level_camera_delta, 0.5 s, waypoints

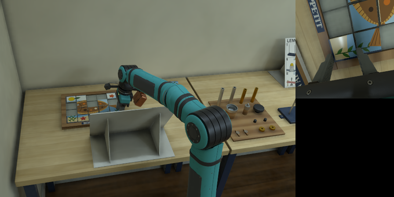R -74 971 1144, -18 98 -4, -23 0 97, 50. Base. Camera 1010, 4 61 79, 100 -7 0

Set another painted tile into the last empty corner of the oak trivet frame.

R500506501500500501490 B500500500
